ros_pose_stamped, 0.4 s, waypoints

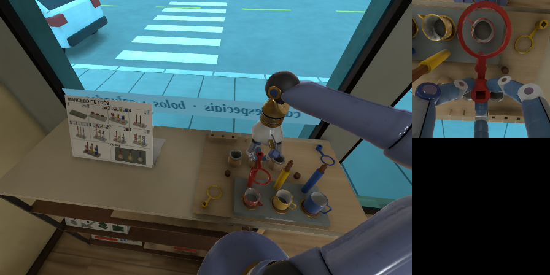R 407 30 237, -1 0 -100, 45 90 -1, 18, tips 0 -18 145, 14 8 145, -15 9 144. Base. Camera 20 161 699, 69 9 -72, 12 -99 0
pose: {position: {x: 0.4073, y: 0.0298, z: 0.2367}, orientation: {x: -0.229, y: -0.973, z: 0.003, w: 0.006}}
gripper: {position: 0.0181}
thumb: {thumb_x: 0.0000, thumb_y: -0.0179, thumb_z: 0.1449}
index: {index_x: 0.0141, index_y: 0.0084, index_z: 0.1446}
middle: {middle_x: -0.0145, middle_y: 0.0086, middle_z: 0.1444}
base: {forward: 0.0000, left: 0.0000, turn_left: 0.000}

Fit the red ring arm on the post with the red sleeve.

pose: {position: {x: 0.4075, y: 0.0296, z: 0.1943}, orientation: {x: -0.225, y: -0.974, z: 0.001, w: 0.002}}
gripper: {position: 0.0033}
thumb: {thumb_x: 0.0000, thumb_y: 0.0036, thumb_z: 0.1327}
index: {index_x: -0.0121, index_y: -0.0071, index_z: 0.1251}
middle: {middle_x: 0.0118, middle_y: -0.0071, middle_z: 0.1249}
base: {forward: 0.0004, left: 0.0005, turn_left: 0.001}
